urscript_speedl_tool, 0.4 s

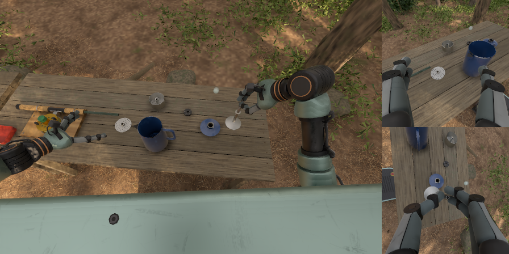R 186 493 365, -38 84 40, 12 -38 92, 2, tips 0 -10 146, 12 6 146, -12 11 147. L -404 592 320, 45 50 74, 81 12 -57, 126, tips 0 75 145, 12 -74 147, -12 -74 147. Base. Camera 862, 0 88 47, 100 0 0

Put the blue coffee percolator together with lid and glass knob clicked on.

speedl(in_tool([0.000, 0.000, 0.000, 0.00, 0.00, 0.00]), a=5) # right
rq_move(255) # right
set_thumb([0.000, 0.000, 0.000]) # right
set_index([0.000, 0.000, 0.000]) # right
set_middle([0.000, 0.000, 0.000]) # right
speedl(in_tool([0.000, 0.000, 0.000, 0.00, 0.00, 0.00]), a=5) # left
rq_move(0) # left
set_thumb([0.000, 0.000, 0.000]) # left
set_index([0.000, 0.000, 0.000]) # left
set_middle([0.000, 0.000, 0.000]) # left
set_base([0.000, 0.000, 0.049])
